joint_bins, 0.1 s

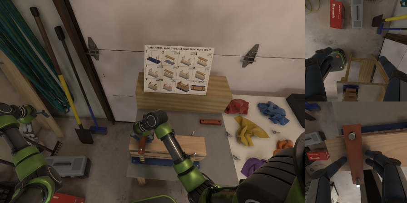R joints -20 0 109 32 -84 129, 451 -22 195, 0 0 -100, -26 -97 0, 44, tips 0 -31 146, 12 30 147, -12 30 147. L joints 34 28 80 30 -81 132, 602 513 251, 0 0 -100, 96 -27 0, 112, tips 0 66 145, 12 -64 146, -12 -64 147. Torso joints 779. Base. Camera 108 -12 977, 60 -11 -79, -18 -98 0

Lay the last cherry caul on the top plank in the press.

128 130 135 128 120 133 88 128 128 128 128 128 128 128 128 128 128 128 128 128 128 128 227 128 128 128 128 128 128 128 128 128 128 128 128 128
